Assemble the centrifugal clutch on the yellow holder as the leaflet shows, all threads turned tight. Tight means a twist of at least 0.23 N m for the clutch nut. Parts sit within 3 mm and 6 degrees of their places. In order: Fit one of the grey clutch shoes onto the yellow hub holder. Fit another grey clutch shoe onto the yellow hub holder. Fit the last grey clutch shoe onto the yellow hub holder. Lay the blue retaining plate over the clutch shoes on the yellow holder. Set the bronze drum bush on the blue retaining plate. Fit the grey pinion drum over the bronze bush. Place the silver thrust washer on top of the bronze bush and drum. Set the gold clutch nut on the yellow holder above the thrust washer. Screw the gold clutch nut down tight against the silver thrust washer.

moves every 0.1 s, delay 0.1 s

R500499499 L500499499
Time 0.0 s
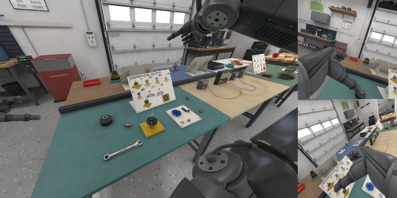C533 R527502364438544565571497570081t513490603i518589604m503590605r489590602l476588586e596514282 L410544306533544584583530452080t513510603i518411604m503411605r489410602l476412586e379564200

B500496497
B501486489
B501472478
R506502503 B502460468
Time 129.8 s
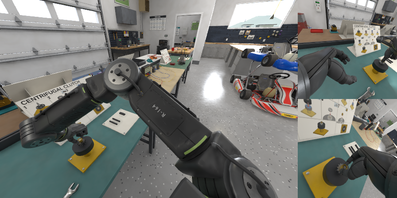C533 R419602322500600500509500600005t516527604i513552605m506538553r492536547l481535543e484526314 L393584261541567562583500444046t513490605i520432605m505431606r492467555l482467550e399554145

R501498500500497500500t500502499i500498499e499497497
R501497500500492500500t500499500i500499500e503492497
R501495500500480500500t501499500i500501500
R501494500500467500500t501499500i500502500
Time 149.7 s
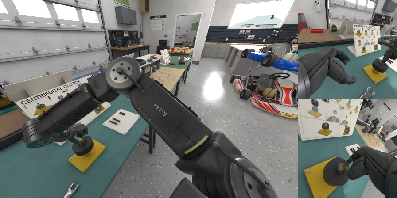C533 R419603322500600500501500600005t512527604i513551605m505538553r491536547l482535543e485526314 L393584261541567562583500444046t513490605i520432605m505431606r492467555l482467550e399553145

R501498500500496500500t501506498i501494498
R501497500500491500500t500499500i500501500
R501495500500479501500t500499500e513491507
R502494500500466500500t500499500i500501500e523490515
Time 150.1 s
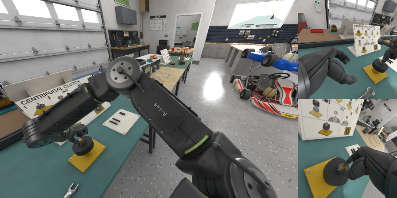C533 R419602322500600500492500600008t512525604i513553605m505538553r491536547l482535543e487525315 L393584261541567562583500444046t513490605i520432605m505431606r492467555l482467550e399553145

R502494500500451500500t500498500i500502500e536504532
R502495500499440500500e546516543
R502497501499434501500e549521543
R502498501500431501500
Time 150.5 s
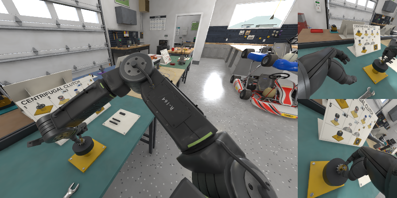C533 R419601322501600499447501585010t512524604i513555605m505538553r491536547l482535543e499527326 L393584261541567562583500444046t513490605i520432605m505431606r492467555l482467550e399553145

R502499500500430501500t500499500m500499504r500500501l500499501
R502498500500429501500i500501500m500498506r500498505l501498504
R501498501499430502500t501498500i500502500m500500505r500499504l500499503
R500498502499432503500m500500504r500499505l501499504
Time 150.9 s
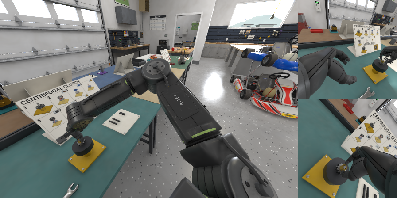C533 R419601321503600500401503516011t512523604i513557605m505536558r491535550l482534546e510533334 L393584261541567562583500444046t513490605i520432605m505431606r492467555l482467550e399553145

R500499502499432503500m500500502r500499504l500499503
R500501502498431502500m500500502l501499502
R501503500498429502500m500500502r500500502l500500501e473548497
R501505499497430502500l500500501e461537488
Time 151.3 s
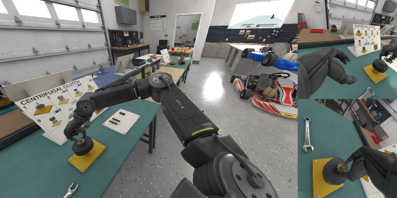C533 R418601322503600502411503454013t513522604i513557605m505536560r491534554l482533548e509549337 L393584261541567562583500444046t513490605i520432605m505431606r492467555l482467550e399553145

R501504498497445502500m500500502l500500501e463523486
R501502497497466502500e474512489 Le499499500
Rr500500501
hold
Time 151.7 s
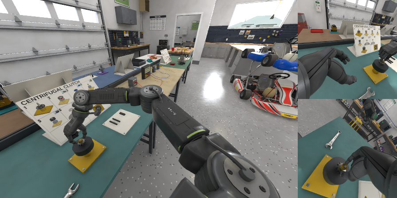C533 R419603322500600500449500414013t513522604i513557605m505536562r491534555l482533549e501555334 L393584261541567562583500444046t513490605i520432605m505431606r492467555l482467550e399553145

hold
hold
R501500500501502500500
R501500500501505500500t500503500i500496500
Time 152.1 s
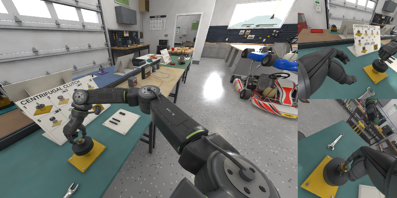C533 R418602321500600500451500413013t513522604i513557605m505536562r491534556l482533549e501555334 L393584261541567562583500444046t513490605i520432605m505431606r492467555l482467550e399553145

R501499500500511500500
R502499500500519500500i500496500
R502499501500532500500t500503501i500497500
R502499501500544500500t500501501i499500500e528479510
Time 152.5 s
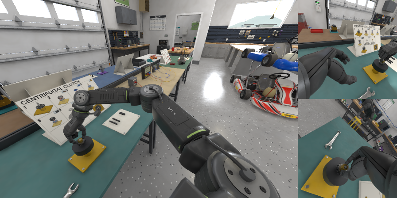C533 R418603322501600501436501423008t513525604i513554605m505536562r491534556l482533549e505553336 L393584261541567562583500444046t513490605i520432605m505431606r492467555l482467550e399553145

R502499500500555500500t500509498i501489497m500500499r500500499
R502499499500562501500t502519492i504479491m500500497r500500497l501500498e519446498
R502499499500564502500t502520491i504477490e505431485
R503498499499562502500t503516493i502481492m500500497e494433478
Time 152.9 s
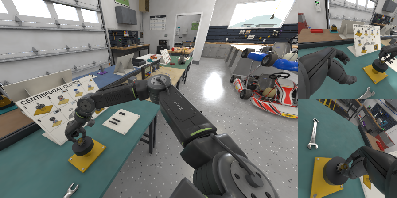C533 R418603322502600501403502475003t511528603i518551605m505536560r491534553l482533548e511539336 L393584261541567562583500444046t513490605i520432605m505431606r492467555l482467550e399553145

R504498498499560502500t505523490i500477489m500500497r500500498l501500498e490457482
R504498498500565501500t508525489i501474487r500500498e483480485
R502498499501572502500m500500497r500500498l500500498e472491483
R502498500502578502500t509521491i503476489r500500498l500500498
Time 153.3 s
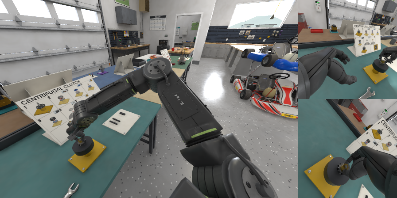C533 R419603321502600499414503551003t512529603i513552605m505536556r492534551l482533546e507528330 L393584261541567562583500444046t513490605i520432605m505431606r492467555l482467550e399553145

R501498500502580502500t507517494i503480492m500500497r500500498e450493468
R501498499502581501500t505513495i503484494r500501498l500501498e444494460
R501499499502579500500t502511497i502487496m500501498r500501498e442490449
R501498498503560500500t501509497i502490497
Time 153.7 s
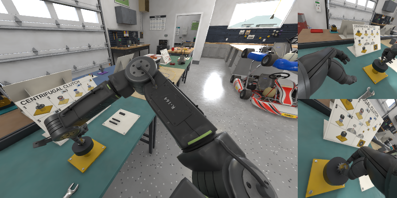C533 R419603322500600498473502596005t515527604i513551605m505537554r492534549l482534544e491526320 L393584261541567562583500444046t513490605i520432605m505431606r492467555l482467550e399553145

R500498498503536500500t501509498i501492498m500501499r500501498l500501499e471495469
R501498499502516500500t502508498i501493498
Rr500501499
Rt503507498l500501500
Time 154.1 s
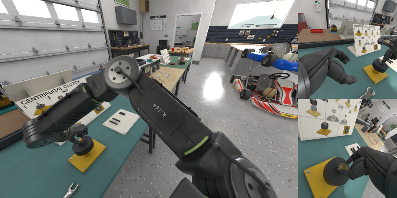C533 R419603321500600500503500600006t514526604i513552605m505538553r492535547l482535543e485525313 L393584261541567562583500444046t513490605i520432605m505431606r492467555l482467550e399553145

Rt502506498i501494498
Rt501505499i500495499
R501498500500497500500t500502500i500498500
R501496500500492500500t500499500i500501500l500499500
R501495500500479500500
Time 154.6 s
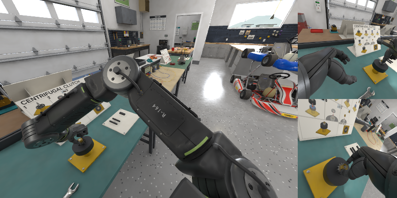C533 R419603321500600500502500600007t513526604i513553606m505538553r492536547l482535543e485524313 L393584261541567562583500444046t513490605i520432605m505431606r492467555l482467550e399553145

R501494500500465500500t501498500i500502500
R502495500499448500500t501498500i500502500e538505536
R502496500499434500500t500497500i500503500e550514546
R502497500499425500500t500498500m500500502r500500501l501500501e555519547
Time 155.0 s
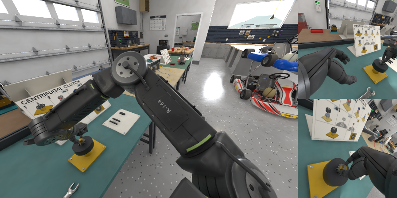C533 R419601322501600499456501590011t514523604i513555606m505538553r492536547l481534543e495524322 L393584261541567562583500444046t513490605i520432605m505431606r492467555l482467550e399553145

R502498501500421501500t499499500m500499505r500500503l500500502
R502498500500423502500m500500505r500499503l500499502
R502498500500428503500r500498505l501499505
R501498501500432503500m500501503r500499504l501499503
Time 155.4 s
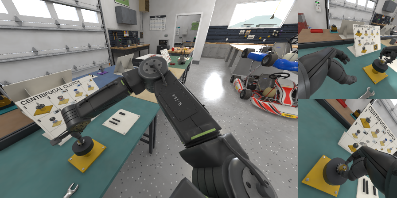C533 R419601321503600500404503528013t513522604i513557606m505537558r492534551l482533546e509531333 L393584261541567562583500444046t513490605i520432605m505431606r492467555l482467550e399553145

R500499502499433503500m500500502
R499501502499432502500m500500502r500500502l500500501
R500504502498428502500m500500502
R501505500497427502500r500500502l500500501
